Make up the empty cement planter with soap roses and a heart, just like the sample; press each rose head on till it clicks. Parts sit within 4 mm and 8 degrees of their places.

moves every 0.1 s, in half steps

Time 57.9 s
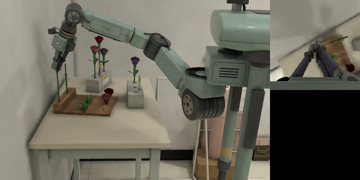C519 R418578561461590520545500589004e525557561

R499428503
R502422503
R509424506
R534442515500498500500
R562460528500494500500
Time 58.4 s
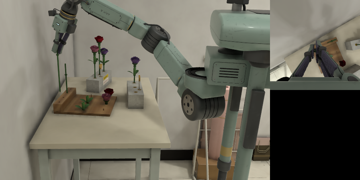C519 R421560562461590519545500589004e524548556

R584478540500492500500
R595486545500492500500
R599490544500492500500
R600492546500492500500
R603494546500492500500
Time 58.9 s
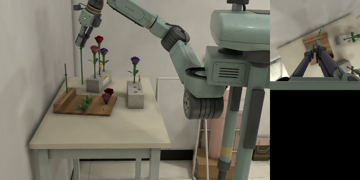C519 R445555574458589517538500592004e547550564

R599496544500490500500e580526519
R599498544501490497500e572528514
R600500546501492497500e576528509
R599502544500492500500
R600502546500492500500
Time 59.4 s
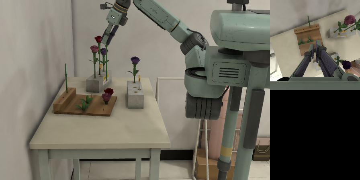C519 R472554586457589515531499595004e568557568

R600504546500492500500e586508488
R598506545500492500500e583504483
R595504542500492500500e579500478
R587504540500492500500e567498477
R563502530502494499500e544498483
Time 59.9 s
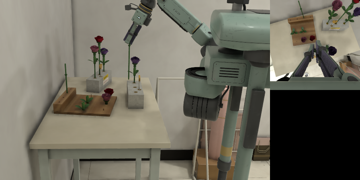C519 R497555597455589512524499597004e589559564

R542502520
R519502507499498498500
hold
R500500500
hold
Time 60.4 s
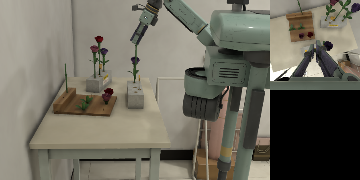C519 R502556600455589511522499598004e592559563

hold
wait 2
R498514501
R498530501
R498544501
R500550500
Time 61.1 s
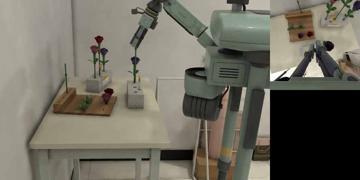C519 R502561600456589511522499598004e594563563

R500542500
R500530500
R500536500
R500548500
R500548500
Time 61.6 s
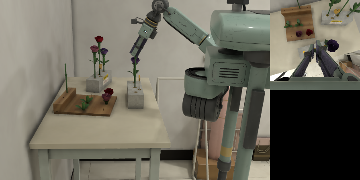C519 R502572600455589511522499598004e597570564

R500540500
R500522500
hold
hold
R500502500500500500518
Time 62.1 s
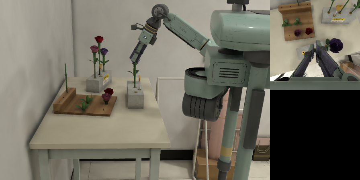C519 R502577600455589511522499598004e598573564

hold
hold
hold
hold
hold
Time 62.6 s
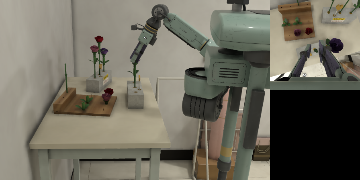C519 R502578600455589511522499598024e599573564

R503494501
R509482499
R512468497
R512458497
R496468501
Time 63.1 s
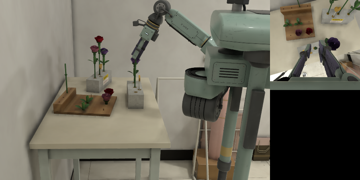C519 R504572600455589511522499598024e599570563

R468490507
R438516512500502500500
R416532518500504500500
R407540516
R405546509500504500500
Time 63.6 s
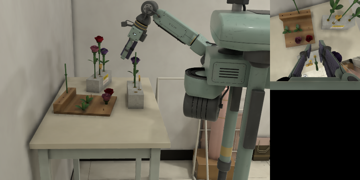C519 R488575603456589511523499597024e587568567

R407554495
R415560480501506502500
R426564465501506502500
R435568450500506500500
R442568442500506500500
